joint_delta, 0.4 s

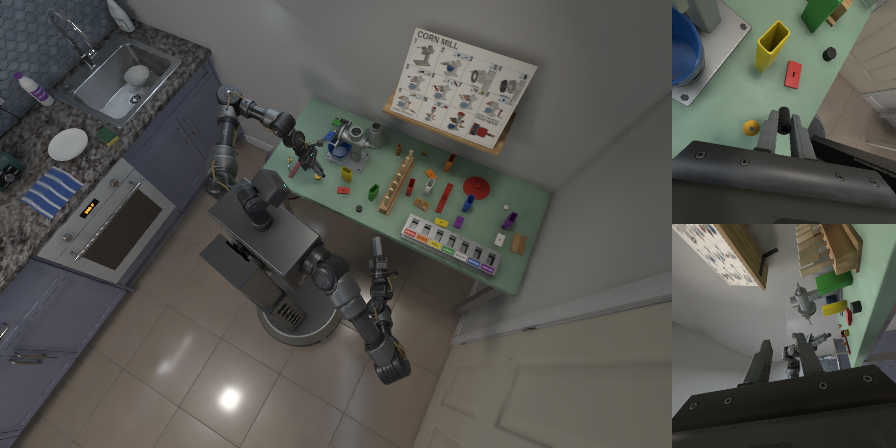R joints -39 64 -21 132 27 29 -48, 332 -272 139, 70 67 25, 9 26 -96, 34. L joints 97 45 -105 126 -47 -3 -65, 449 135 111, 10 -52 -85, -83 -52 22, 17. Torso joints 747. Base. Camera -109 -497 1489, 27 27 -92, 63 -77 -5

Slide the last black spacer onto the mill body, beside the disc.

R500500500500500500500500 L423653531447645616292483 B500500500
